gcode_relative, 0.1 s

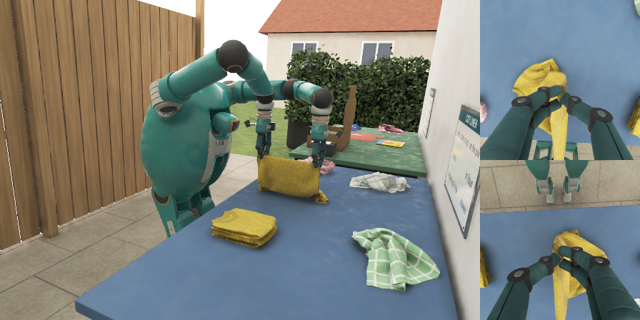R 323 -6 980, 0 1 -100, 0 100 1, 0, tips 0 -7 145, 12 6 146, -12 5 147. L 541 -6 981, 2 2 -100, -1 -100 -2, 0, tips 0 8 146, 12 -5 147, -12 -4 147. Base. Camera 794 -1176 1290, -42 87 -26, 89 45 4

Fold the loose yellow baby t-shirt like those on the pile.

T1 G91 G1 X0.4 Y-13.1 Z-18.0
T2 G91 G1 X0.0 Y-13.3 Z-17.4 A-0.2 B-0.2 C-0.2 S0.0
